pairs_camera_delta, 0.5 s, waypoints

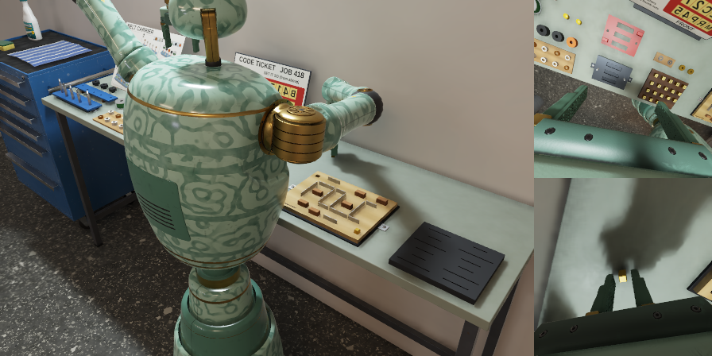R 225 -97 1591, 3 84 54, -3 54 -84, 27. L -279 -434 1548, 4 84 54, 84 26 -47, 110. Base. Camera 1692, -3 -84 -54

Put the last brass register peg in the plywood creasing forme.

R: position x=+0 y=+3 z=+3 rotation rx=+0.0 ry=+0.0 rz=+0.0 grip=-27 | L: position x=+0 y=+0 z=+0 | base forward=+0 left=+0 turn_left=+0.0
